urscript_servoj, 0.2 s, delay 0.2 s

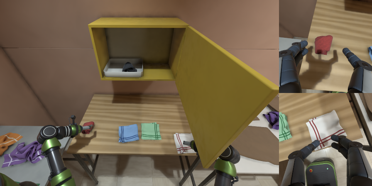R joints 19 -3 121 51 -95 81, 526 -256 868, 53 3 -85, -10 -99 -9, 29, tips 0 -24 145, 12 22 146, -12 22 146. L joints 43 8 107 58 -98 56, 556 456 887, 71 10 -70, 14 -99 0, 92, tips 0 55 145, 12 -54 147, -12 -54 146. Torso joints 558. Base. Head 7 39. Camera 118 12 1575, 77 10 -63, 13 -99 0
servoj([0.3354, -0.0514, 2.1131, 0.8907, -1.6513, 1.4211]) # right
rq_move(196) # right
set_thumb([0.000, -0.024, 0.145]) # right
set_index([0.012, 0.022, 0.146]) # right
set_middle([-0.012, 0.022, 0.146]) # right
servoj([0.7468, 0.1395, 1.8636, 1.0198, -1.7155, 0.9777]) # left
rq_move(68) # left
set_thumb([0.000, 0.055, 0.145]) # left
set_index([0.012, -0.054, 0.147]) # left
set_middle([-0.012, -0.054, 0.146]) # left
set_torso([0.558])
set_base([0.000, 0.000, 0.0000])
set_head([0.1283, 0.6799])

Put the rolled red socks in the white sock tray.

set_middle([-0.012, 0.023, 0.146]) # right
servoj([0.7890, 0.1283, 1.7905, 1.0171, -1.7137, 0.8909]) # left
rq_move(66) # left
set_index([0.012, -0.055, 0.147]) # left
set_middle([-0.012, -0.055, 0.146]) # left
set_base([0.000, 0.000, -0.0002])
